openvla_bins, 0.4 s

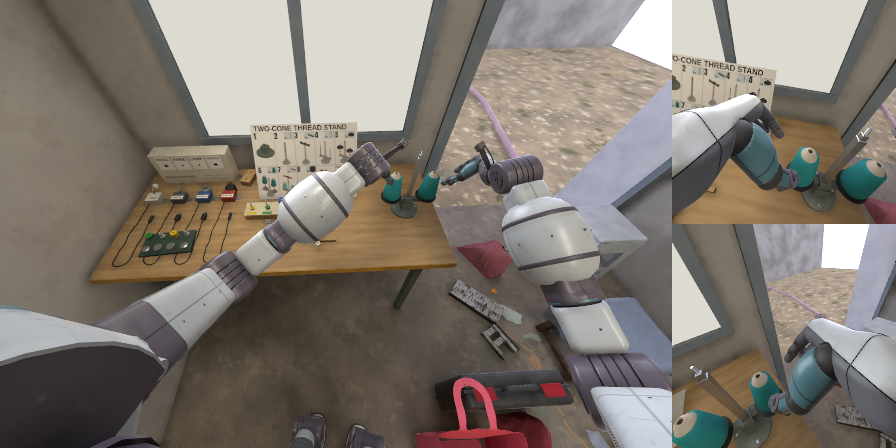R 403 -167 827, -44 15 88, 70 -56 44, 44, tips 22 14 153, 21 101 155, 9 54 92. L 162 -175 831, 54 30 79, 45 69 -57, 43, tips 21 -14 154, 22 -102 155, 8 -54 93. Base. Camera 752, 0 -63 -78

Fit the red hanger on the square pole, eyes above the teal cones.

128 128 127 128 128 128 67 128 136 128 129 121 128 128 128 128 86 148 125 124 123 143 67 128 121 128 128 136 128 128 128 128 128 128 128
